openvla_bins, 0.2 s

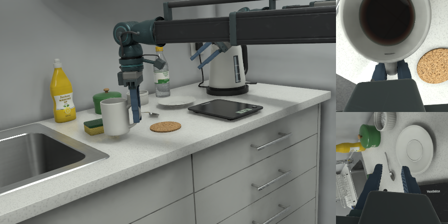R 110 -190 1434, -75 65 13, 66 72 22, 32. L -89 15 1091, 8 96 25, 13 -26 96, 14. Camera 1267, -8 -96 -26

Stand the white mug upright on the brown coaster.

128 128 128 128 128 128 103 134 127 132 128 128 128 0
